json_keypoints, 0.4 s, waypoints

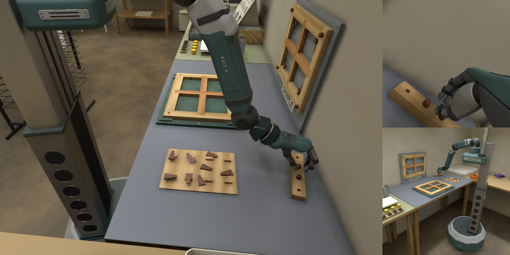R 666 -340 852, 37 -21 -91, 78 -46 42, 12, tips 14 31 125, 24 58 125, 7 58 125. Base. Camera 255 -753 1366, 14 78 -62, 99 -17 1
{"arm": {"points": [621.9, -314.2, 961.0, 653.3, -332.3, 845.5, 678.0, -347.0, 859.0], "thumb": [14.3, 30.9, 125.3], "index": [24.0, 57.7, 125.3], "middle": [6.6, 57.7, 125.2]}, "base": [0.0, 0.0, 0.000]}

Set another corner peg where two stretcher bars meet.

{"arm": {"points": [654.3, -314.2, 980.0, 657.2, -315.3, 859.3, 680.8, -328.4, 863.1], "thumb": [14.8, 35.1, 124.3], "index": [24.1, 58.1, 125.9], "middle": [6.2, 58.4, 125.4]}}
